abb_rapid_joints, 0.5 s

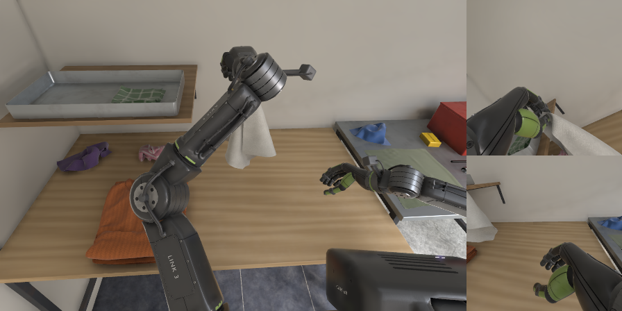R joints 119 60 -102 122 78 -50 95, 481 -127 195, 10 64 -76, 99 -17 -1, 36, tips 15 22 125, 21 72 125, 4 72 125, -12 73 121, -27 75 109. L joints 124 24 -65 77 47 -92 48, 576 147 511, 61 9 -79, -78 -11 -62, 0, tips 16 -47 120, 22 -58 125, 4 -57 125, -12 -52 122, -28 -55 110. Torso joints 273. Base. Camera -44 213 777, 76 -6 -65, -6 -100 1
T_ROB_R: MoveAbsJ [118.8,60.5,-102.0,122.1,78.0,-50.2,95.0], vmax, fine, tool0;
T_ROB_R: g_MoveTo 35.6;
T_ROB_R: Set_thumb [15.2,21.5,124.7];
T_ROB_R: Set_index [21.1,72.1,125.5];
T_ROB_R: Set_middle [4.2,72.0,125.3];
T_ROB_R: Set_ring [-12.4,72.8,121.5];
T_ROB_R: Set_little [-27.4,74.7,109.5];
T_ROB_L: MoveAbsJ [123.6,24.4,-65.4,76.7,47.2,-91.6,47.8], vmax, fine, tool0;
T_ROB_L: g_MoveTo 0.0;
T_ROB_L: Set_thumb [15.7,-47.4,120.4];
T_ROB_L: Set_index [22.4,-58.2,125.3];
T_ROB_L: Set_middle [3.9,-56.6,124.8];
T_ROB_L: Set_ring [-12.5,-52.3,121.8];
T_ROB_L: Set_little [-27.6,-54.9,109.6];
Set_torso [272.6];
Set_base [0.0,0.0,0.0];

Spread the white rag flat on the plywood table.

T_ROB_R: MoveAbsJ [118.8,60.6,-102.0,122.1,78.1,-50.1,94.9], vmax, fine, tool0;
T_ROB_R: g_MoveTo 35.3;
T_ROB_R: Set_thumb [15.1,21.4,124.7];
T_ROB_R: Set_index [21.2,72.5,125.5];
T_ROB_R: Set_middle [4.2,71.9,125.4];
T_ROB_R: Set_ring [-12.4,73.1,121.5];
T_ROB_R: Set_little [-27.3,74.6,109.5];
T_ROB_L: MoveAbsJ [123.6,24.2,-65.4,76.6,47.2,-91.6,47.8], vmax, fine, tool0;
T_ROB_L: g_MoveTo 0.3;
T_ROB_L: Set_thumb [18.4,-66.3,110.4];
T_ROB_L: Set_index [20.2,-41.6,118.3];
T_ROB_L: Set_middle [4.8,-50.2,121.9];
T_ROB_L: Set_little [-27.6,-54.8,109.6];
Set_base [2.0,-18.2,0.0];
